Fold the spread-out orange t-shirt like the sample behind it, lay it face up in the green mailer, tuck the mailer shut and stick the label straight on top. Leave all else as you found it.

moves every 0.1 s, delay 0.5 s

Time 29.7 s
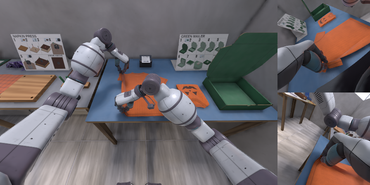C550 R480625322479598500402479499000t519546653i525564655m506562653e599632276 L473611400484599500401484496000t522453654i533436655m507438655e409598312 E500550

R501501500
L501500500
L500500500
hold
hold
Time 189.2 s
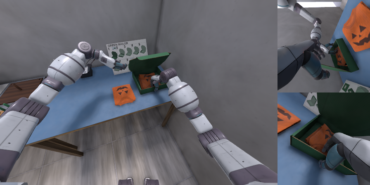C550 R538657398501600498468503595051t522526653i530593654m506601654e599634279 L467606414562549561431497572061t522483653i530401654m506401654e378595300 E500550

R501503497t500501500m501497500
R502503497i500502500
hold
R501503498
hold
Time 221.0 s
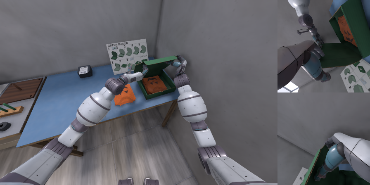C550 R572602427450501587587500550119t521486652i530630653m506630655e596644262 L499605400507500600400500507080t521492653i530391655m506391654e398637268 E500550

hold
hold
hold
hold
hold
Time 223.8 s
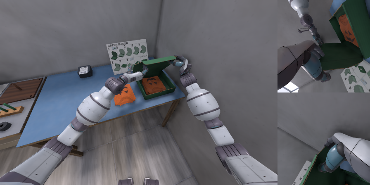C550 R571601426435501576576500565072t522514653i530605655m506608654e616634263 L499605401507500600400500507080t521492653i530391655m506391654e397637269 E500550

hold
R499500500
R499500500
hold
hold
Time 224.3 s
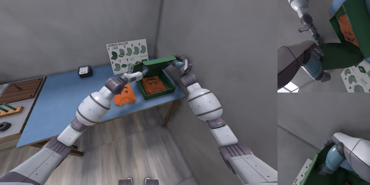C550 R570601426433501574574500567081t521508653i530608655m506609655e618633263 L499605401507500600400500507080t521492653i530391655m506391654e397637269 E500550

hold
R500501500 L501500500500502500500
R499501501500501500500 L502499501500503500500
R499501501 L502498502500504500500
L503499503500504500500
L504499503
L505499503
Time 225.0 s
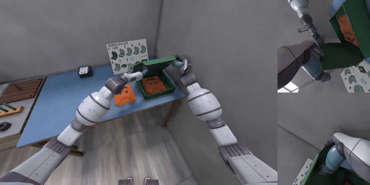C550 R569601426433501574574500567081t521508653i530609655m506609655e617633263 L500605401508500600400500508080t521492653i530391655m506391654e397636269 E500550

L506499502
L505500502
R499500500500501500500 L504500501
R499500500500502500500 L503501500
R498501500500503500500 L503501500500497500500
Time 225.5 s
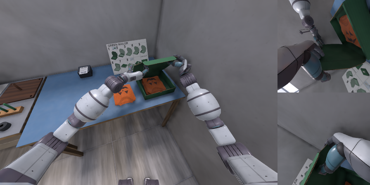C550 R569601426434501575575500566081t521508653i530609655m506609655e616634263 L501605402513500599401500513080t521492653i530391655m506391654e393632273 E500550

R497501499500505500500 L503502500500495500500
R497502498500506500500 L505502499500493500500
R497502498500508500500 L504502500500492500500
R496503498500509500500e468518498 L505502499500491500500
R496503498500510500500t500501500m500499499e464518498 L505503499500490500500
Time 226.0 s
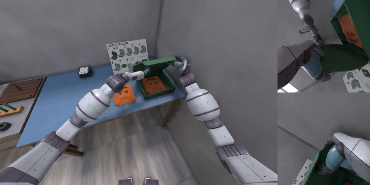C550 R569601426435501576576500565081t521507653i530609655m506609655e614636263 L503605402512500599401500512080t521492653i530391655m506391654e396634274 E500550

R496503498500510500500i500497500e462517498 L506503499500490500500t501497500
R496502498500510500500e459517498 L506503499500490499500t501495501i500501500m500501500
R496503498500509500500i500496500e460516498 L506503499500490499500t501491501i500503500m500502500
R495504497500509500500t502503501i500496500e460514498 L506504498500491500500t501488501i500505500m500503500e543514484
R495503498500509500500i500495500 L506503499500491500500t502485500i500505500m500503500e537510487
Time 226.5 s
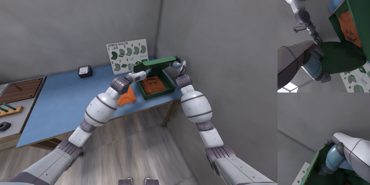C550 R569603425446501584584500554084t521506653i530611655m506609654e601643261 L505606402497500600400499497084t520496653i530391655m506391654e414645267 E500550

R494503498500509500500i500494500 L506503500500491500500i500504500e535508489
R495503498500509500500e466509500 L507504499500491499500t501489500i500501500e535508489
R495503497500509500500i500493501m500500501e472507500 L508504499500492499500t501494500i500498500m500499500e534506489
R495502497501508500500t501501500e477504500 L508503499500492499500t501501500i500494500m500497500e533505490
R494501498501508500500i500493501e480503501 L507503500500493500500e531503491
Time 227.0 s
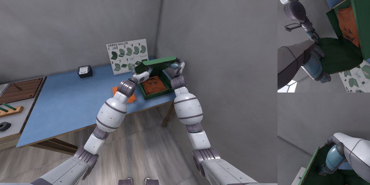C550 R568604424457501590590500543082t521507654i530611654m506608654e586649260 L506607402483500598402499483078t521494653i530396655m506393654e433652260 E500550

R494502498500507500500e485502501 L507503500500493500500t501498501e527502493
R494502498500506500500e489501502 L506502500500494500500t502495501e523502495
R495502498500505499500t500499499e493501502 L506502500500495500500t502493501e518501496
R496502499500505499500e497500502 L505502500500496500500t502491501e513501498
Re502499503 L504501500500497499500t502490501e506500500
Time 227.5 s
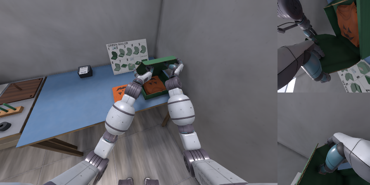C550 R567605423469501595595500531079t522509654i530608654m506609655e576651260 L508609402470500596404500470085t520497652i530392655m506392654e447655255 E500550

R497500500500502500500e505498503 L503501500500498499500t502489501e501499502
Re504498502 Lt502489501
R498500499500501500500 Lt502489501
Ri499496501 L502500501t502489500
hold
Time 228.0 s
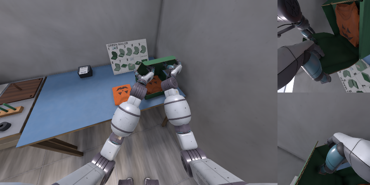C550 R567606422475501597597500525080t522508653i530608655m506608655e575651261 L509609402464500593407500464085t521497653i530391655m506391654e454655254 E500550

Ri500497501
hold
Ri501496500
Ri500496500m500503500 Lt502495500
Rt498500503m500514500 Lt502496501
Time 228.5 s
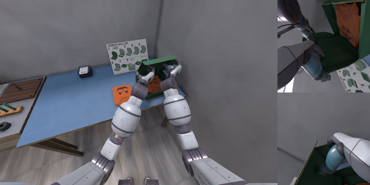C550 R567606422476501597597500524080t522508653i529608655m506608655e576651261 L509609402463500593407500463079t521491653i530391655m506391654e453655254 E500550

Rt497492501i500497500m500514500
Rt497484499m500514499 Lt502496501
Rt497477495m500511499 Lt502496500
Rt497480495 Lt502496500
Rt498484495m500504500 Lt502497500
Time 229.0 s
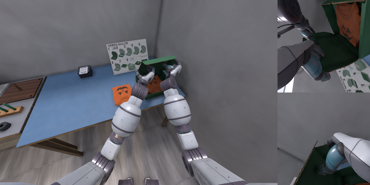C550 R567606422476501597597500524085t521507654i529608655m506617655e576651261 L509609402463500593407500463079t521491653i530391655m506391654e453655254 E500550

Rt498487495
Rt499488495
Rt499491496
Rt500494497
Lt501497500
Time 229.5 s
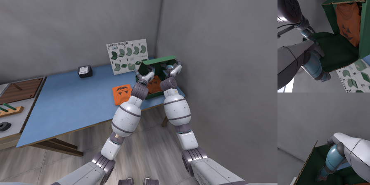C550 R567606422476501597597500524119t517480649i530607655m506630654e576651261 L510609402463500593407500463079t521492653i530391655m506391654e453655254 E500550

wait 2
R498501500499500499500 L501501499e497500501
R498502498498501499500 L502502498e494500502
R499503497497501499500 L503503497e490500502
R499503496496501499500 L503502497500501500500e488499503
R499503495495501498500 L503503496500502500500e485499503
R498504494495501498500 L503504495500502500500e483499503
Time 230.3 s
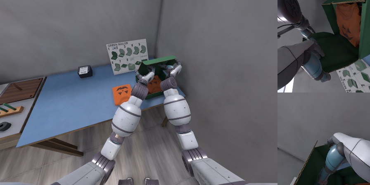C550 R566606422476502597597500524119t516468643i530607655m506630654e576651261 L510610401463500593407500463080t521493653i530391655m506391654e453655255 E500550

R499506493494501497500 L504505494500503500500t501496500e482499502
R499506492493500497500 L504505494500503499500e482498502
R499506491492500497500 L504506494500503499500e481498502
R498508491492500497500 L505507493500503500500e480498502
R498509491492501497500 L505507492500504500500e480498502
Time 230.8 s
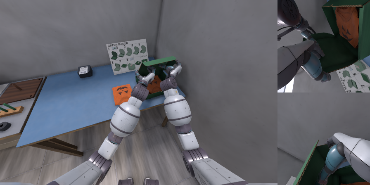C550 R567608420477508597597500523119t516468643i530608655m506630654e577651260 L510611400465500593407500465081t522493653i530391655m506391654e446655256 E500550

R498508491492501497500 L505506493500504500500e480497502
R498508491492500497500 L504507493500504499500t503494501e483498501
R497508491493500497500 L505507494500504499500e487499499
R497509492493499498500 L505508494500505499500t505493501e488500497
R496506493494499499500 L505506494500505499500t505491501e489499498
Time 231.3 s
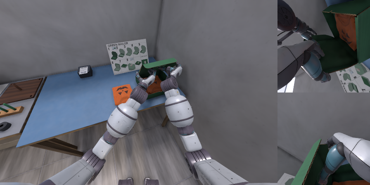C550 R567612416478521595597498523119t516468643i530609655m506630654e581651259 L512613397469500595405499469082t520494653i530391655m506391654e436653257 E500550

R497505494495498499500 L505506495500505499500t506490501e488498499
R497504495496498500500 L505505496500505499500t507489501
R498503497497496501500 L504504497500505499500t507489500
R498502497498496501500 L504505497500506499500t507488500
R498502496498495501500 L504504497500507499500t508488500
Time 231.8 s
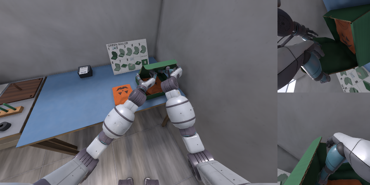C550 R566615412479534592597497524119t516468643i530610655m506630654e584650258 L514616394477500597403499477084t519496653i530391655m506391654e428652258 E500550

R497502496498495502500 L504503497500508499500
R497502497498494503500e515497496 L504503497500509499500t508489501
R497502497498493503500 L503504497500510499500
R498501497498492503500 L503504497499510499500t508490501
R499501496498491503500 L503504497499511499500
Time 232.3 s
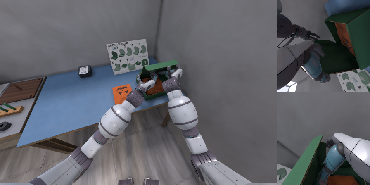C550 R565616409474537589596498529119t516468643i530609655m506630654e587650256 L515617392486500599401499486081t519493653i530391655m506391654e420649260 E500550

R499501496498491504500 L502503497499512499500t508488501
R500501496498490504500 L501503498500512499500t508489500
R500500496498489505500 L501503498499512499500
R501499497498488505500e533486496 L501503498499512499500
R500499497498489505500 L500502498499512499500
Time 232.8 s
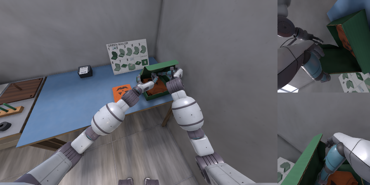C550 R564616408463538585592503539119t516468643i530610655m506630654e595648255 L517617390499500600400499499082t520494653i530391655m506391654e405642267 E500550

R500499498498489504500 L499503498499512499500
R500500498498489504500 L499503498499512499500t505493500
R501499498498490504500 L499503498499511499500
R501500498498491503500 L499502499499510499500t505494501
R501499499499492503500 L498501499500509499500t503496501
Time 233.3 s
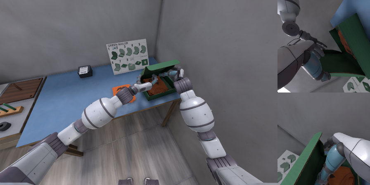C550 R563616405446537576584511554119t516468643i530610655m506630654e608643252 L517618389518500598402499518078t523490653i530391655m506391654e389628276 E500550

R501499499499494502500 L496500500500508500500t500500501
R500500498499496502500 L497501498500507500500t499502500
R499500499499497501500 L497499499500506500500t498503500
R499500499499497501500 L498501499499505500500t497504499
L498500501t497504499
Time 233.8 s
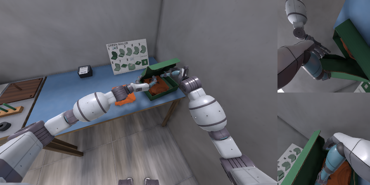C550 R562616403433536565573517566119t516468643i530605655m506630654e619636251 L517618387534500594406500534073t527485654i530391655m506391654e378612284 E500550

Lt497503499
R500501500 Lt498502500
Lt499502500
L500500499
hold
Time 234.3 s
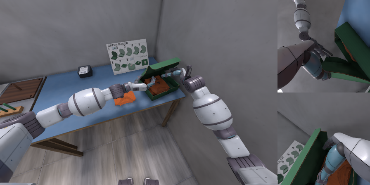C550 R561615403427535559568520571119t516468643i530605655m506630654e623633251 L516618386544500590410500544078t524490654i530391655m506391654e373603289 E500550

hold
Ri500510500m500495500 Lt500499500
Ri500508500
Ri500507500
Ri500505500
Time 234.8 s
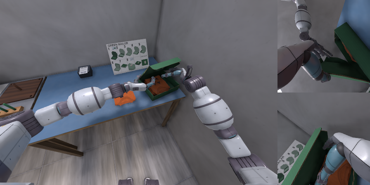C550 R561615403427535559567520571119t516468643i530605655m506630654e623633251 L516618386544500590410500544082t521494653i530391655m506391654e373602289 E500550

Lt500498500
Ri500504500
Ri500504500 Lt501498500
Ri500504500
Ri500504500
Ri500505499
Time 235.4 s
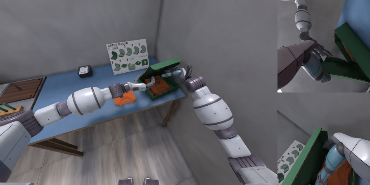C550 R561615403427535559567520571119t516468643i530617655m506626654e623633251 L516618386544500590410500544081t521493653i530391655m506391654e373602289 E500550

Ri500505499
Ri500505499
hold
Ri500504499 Lt501503500i500497500m500497500
R501500500501500500500i500505499 Lt501507500i500493500m500493500
R501501500501501500500i500505498 L500499498500498500500t501512500i500490500m500490500
R502502499502502500500 L500498497500497500500t500513500i500489500m500489500
R503502499502503500500e497504495 L500498495500496500500t500511500i500493500m500489500
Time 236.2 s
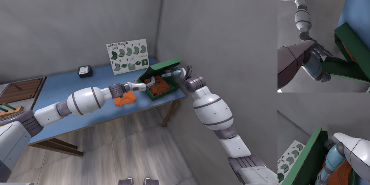C550 R561615403427535559567520571119t516468643i530628654m506626654e623633251 L516618386544500590410500544081t521493653i530391655m506391654e373602289 E500550

R505502499503503500500e496505494 L499497495501495500500t499509499i500494500m500489500
R506502500503504499500e492507493 L499497493500494500500t500506499i500495500m500492500
R507503500504505499500 L498497493500493500500i500494499
R507502501504505499500 L498496493500492500500i500496499
R507504501504505500500 L498499494500492500500
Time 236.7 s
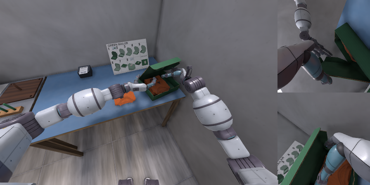C550 R563616403429533562570518570119t516468644i530629654m506626654e622635250 L516618385540501592408500540112t522509653i530378655m506376654e374606287 E500550

R507501503505506500500 L498497495501492499500
R507502503505506500500 L497497497501492499500
R507502504504506499500 L498498497500492500500
R508501505504506499500 L498498498500491500500
R508500507504506500500 L498498498500491500500
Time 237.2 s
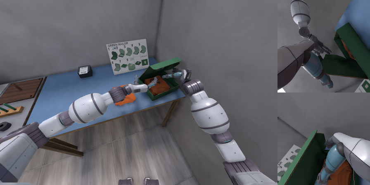C550 R566617403434530569574514566119t516468644i530629654m506626654e617639247 L515616382530501595405500530119t522514652i530371654m506370654e378618278 E500550

R509501507504506500500 L498499497500492500500e523527479
R509498508504506500500 L497497498501492500500
R509500508504506500500 L498500498500492500500
R508499509504506500500 L497499499500492500500
R507499508504506500500e480508503 L497499500500492500500
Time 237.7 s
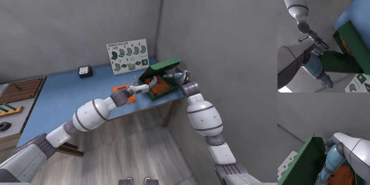C550 R570618406441526577581508559119t516468644i530629654m506626654e607645245 L513615381516501599401500516119t522514652i530371654m506370654e386630268 E500550

R505498507503505500500 L497499501500491500500
R503497506503504500500 L498499501500491500500
R500494507 L497498501501492500500
R496492510 L497499502501492500500
R494489512500501500500 L496500503500492500500
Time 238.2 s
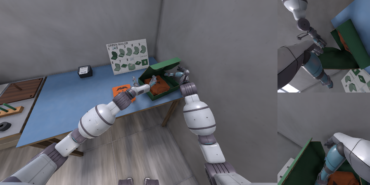C550 R575616410449520584586505551119t516468644i530629654m506626654e598649246 L510614381503500600400500503119t522514652i530371654m506370654e396640260 E500550

R493488513 L497500503500493500500
R494489512 L497500503500494500500
R494491510 L498500502500495500500
R495492508i501506498 L499500502500496500500
R496495505
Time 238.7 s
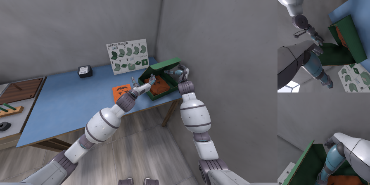C550 R575612415453518586588503547119t516468644i530629654m506626654e593650251 L508614382488500599401500488119t522514652i530371654m506370654e409648254 E500550

R497497502i501506498 L499500501
R497499500i500502499
R497500499i500499500
R496500498
R496500497i500502499
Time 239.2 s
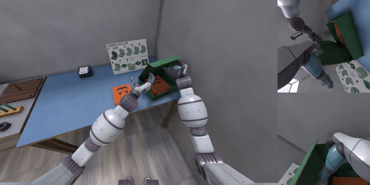C550 R572609419453518586588503547119t516468644i531634652m506626654e590649257 L507614383482500598402500482119t522514652i530371654m506370654e416651251 E500550

R495499497i499506498e502500498
R495500497e501500498
R494500497i499506498
R493500496i500501500
R492500496i501498501
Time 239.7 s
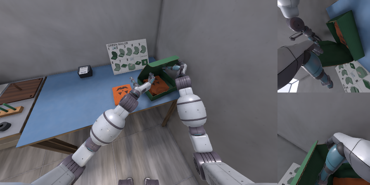C550 R571608418453518586588503547119t516468644i530629654m506626654e589649257 L507614383482500598402500482119t522514652i530371654m506370654e416651251 E500550

R492500496 L500500500
R492500496m500499501
R492499496m500498501
R492500495
R492500495m500498500
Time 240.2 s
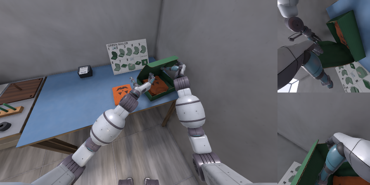C550 R568608417453518586588503547119t516468644i530635651m506626654e587650256 L507614383482500598402500482119t522514652i530371654m506370654e416651251 E500550

R492500496m500499499
R492499497m500499498
R493499497m500500498
R494499497m500501499
R495500497m500502500
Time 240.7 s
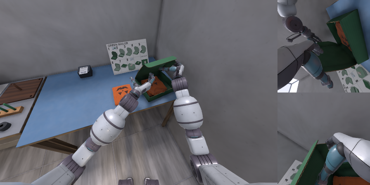C550 R564608414453518586588503547119t516468644i530634652m506625655e584651254 L507614383482500598402500482119t522514652i530371654m506370654e416651251 E500550

R496500497m500502502
R496500498m500500502
R496500498i500499501m500499501
Ri500498501
R498500499e504500500
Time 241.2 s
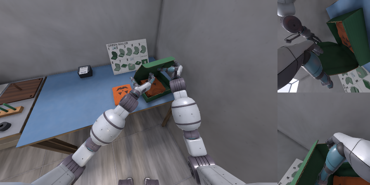C550 R561608413453518586588503547119t516468644i530634652m506626653e582652253 L507614383482500598402500482119t522514652i530371654m506370654e416651251 E500550

Rm500499500e505499500
Ri499500500
Ri500501500
Ri500502500
Ri500501500
